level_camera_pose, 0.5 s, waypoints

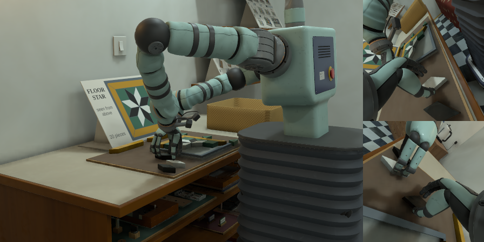R -62 389 1513, 0 100 0, -75 0 -66, 36, tips 13 16 104, 20 65 105, 5 64 105. L -19 372 1415, 1 100 0, -19 0 -98, 42, tips 13 -12 105, 20 -66 105, 5 -67 105. Base. Camera 423, 0 18 98, 100 0 0
R485597628500600500425500434036t500500500i500500500m500500500 L495593604501600500481500402042t500500500i500500500m500500500 B500500500

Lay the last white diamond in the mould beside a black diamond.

R484599628500600500425500434037t500499500m500499500 Lm500499500
